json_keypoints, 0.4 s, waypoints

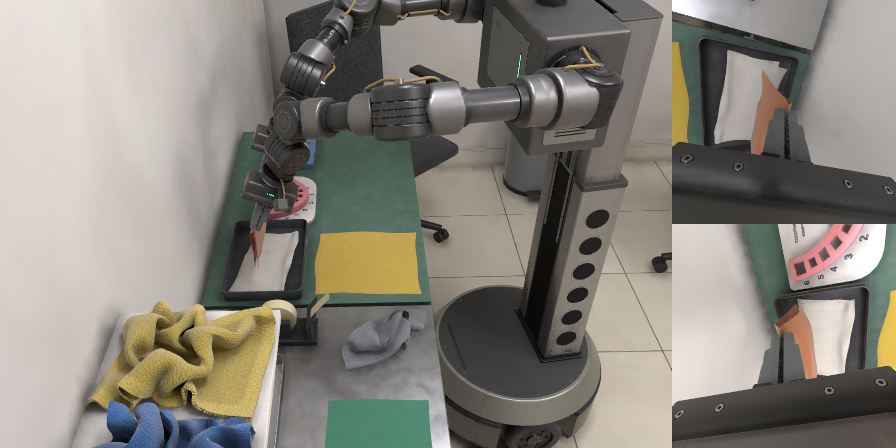R 701 -43 193, 40 -7 -91, -90 14 -41, 2. L 729 149 194, 41 -7 -91, 90 -14 41, 2. Base. Camera 673 1298 1096, -8 -77 -63, -99 14 -5
{"right": {"points": [652.8, -34.7, 302.6, 711.2, -44.9, 197.7, 691.0, -41.8, 188.5]}, "left": {"points": [680.2, 157.3, 302.8, 739.2, 147.1, 198.2, 719.0, 150.1, 189.0]}, "base": [0.0, 0.0, 0.000]}

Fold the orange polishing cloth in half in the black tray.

{"right": {"points": [689.9, -26.6, 297.4, 748.7, -36.8, 192.8, 730.7, -34.0, 184.3]}, "left": {"points": [717.2, 163.3, 299.3, 776.2, 153.3, 194.8, 758.3, 156.0, 186.3]}, "base": [0.0, 0.0, 0.001]}
